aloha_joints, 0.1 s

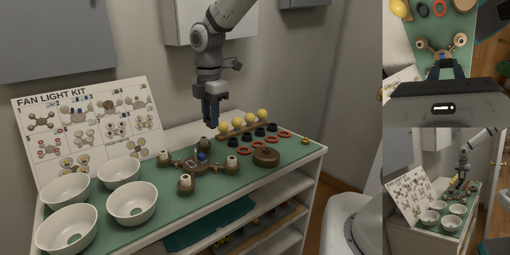R joints 18 14 115 0 50 -78, 483 -136 172, 0 -1 -100, -87 49 0, 31. Torso joints 491. Base. Camera 216 378 429, 49 -76 -43, -85 -52 -7
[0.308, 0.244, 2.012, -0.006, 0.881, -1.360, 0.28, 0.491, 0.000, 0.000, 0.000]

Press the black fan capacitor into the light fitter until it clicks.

[0.221, 0.326, 1.957, 0.004, 0.854, -1.279, 0.00, 0.491, 0.000, 0.000, -0.001]
